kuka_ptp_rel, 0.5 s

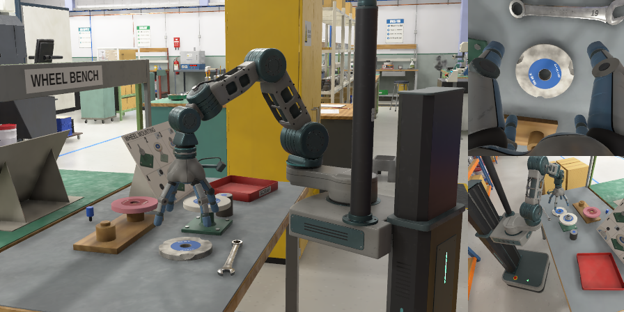R joints -5 -67 24 101 0 54 -9, 345 392 111, 0 0 -100, 15 99 0, 160, tips 0 -93 157, 93 0 157, 0 94 157, -94 0 157. Torso joints 574. Base. Camera -749 1356 550, 68 -71 -19, -73 -69 -1

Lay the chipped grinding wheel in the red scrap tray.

PTP_REL {A1 -0.53, A2 1.42, A3 0.94, A4 -1.08, A5 -0.10, A6 0.26, A7 3.65}
